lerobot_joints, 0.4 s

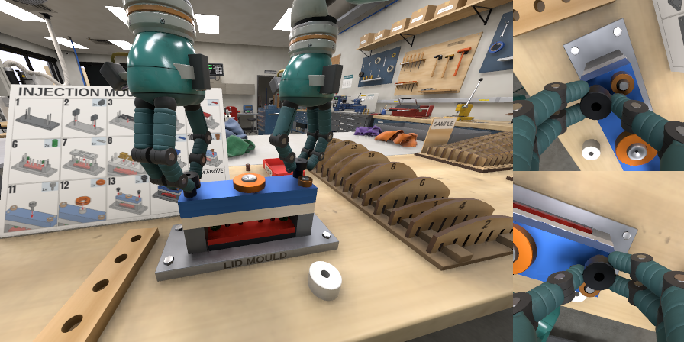R joints 93 35 -68 85 -90 93 -62, 478 -26 990, 1 1 -100, 66 -75 -1, 17, tips 0 -18 145, 12 16 146, -12 15 146. L joints 96 58 -78 114 -82 84 69, 398 128 992, 1 0 -100, 99 -13 1, 17, tips 0 17 145, 12 -16 146, -12 -17 146. Torso joints 485. Base. Head 7 22. Camera 201 12 1079, 92 11 -37, 12 -99 0
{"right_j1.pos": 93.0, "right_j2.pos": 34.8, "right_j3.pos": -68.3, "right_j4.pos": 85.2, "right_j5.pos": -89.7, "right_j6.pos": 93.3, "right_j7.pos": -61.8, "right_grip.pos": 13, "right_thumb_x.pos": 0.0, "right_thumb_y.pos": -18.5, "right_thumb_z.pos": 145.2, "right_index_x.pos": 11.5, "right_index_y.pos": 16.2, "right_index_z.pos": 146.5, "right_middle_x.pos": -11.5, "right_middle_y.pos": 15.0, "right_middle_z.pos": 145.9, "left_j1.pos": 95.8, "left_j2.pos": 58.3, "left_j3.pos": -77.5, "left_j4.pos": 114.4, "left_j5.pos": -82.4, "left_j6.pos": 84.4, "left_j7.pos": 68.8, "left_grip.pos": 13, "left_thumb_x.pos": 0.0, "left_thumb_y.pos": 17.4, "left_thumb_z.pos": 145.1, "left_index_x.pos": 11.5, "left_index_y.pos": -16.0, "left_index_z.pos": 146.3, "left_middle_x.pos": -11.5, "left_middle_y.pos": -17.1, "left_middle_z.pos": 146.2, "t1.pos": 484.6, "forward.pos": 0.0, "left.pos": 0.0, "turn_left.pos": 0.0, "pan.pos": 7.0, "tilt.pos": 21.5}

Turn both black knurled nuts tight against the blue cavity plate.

{"right_j1.pos": 93.5, "right_j2.pos": 34.6, "right_j3.pos": -68.4, "right_j4.pos": 84.9, "right_j5.pos": -89.7, "right_j6.pos": 93.4, "right_j7.pos": -10.5, "right_grip.pos": 2, "right_thumb_x.pos": 0.0, "right_thumb_y.pos": -4.1, "right_thumb_z.pos": 139.5, "right_index_x.pos": 11.5, "right_index_y.pos": 4.8, "right_index_z.pos": 142.7, "right_middle_x.pos": -11.5, "right_middle_y.pos": 6.1, "right_middle_z.pos": 142.8, "left_j1.pos": 94.8, "left_j2.pos": 58.0, "left_j3.pos": -75.9, "left_j4.pos": 114.4, "left_j5.pos": -82.6, "left_j6.pos": 85.7, "left_j7.pos": 20.5, "left_grip.pos": 2, "left_thumb_x.pos": 0.0, "left_thumb_y.pos": 3.3, "left_thumb_z.pos": 139.2, "left_index_x.pos": 11.5, "left_index_y.pos": -5.2, "left_index_z.pos": 142.5, "left_middle_x.pos": -11.5, "left_middle_y.pos": -6.0, "left_middle_z.pos": 142.9, "t1.pos": 483.9, "forward.pos": 0.0, "left.pos": 0.0, "turn_left.pos": 0.0, "pan.pos": 7.0, "tilt.pos": 21.6}
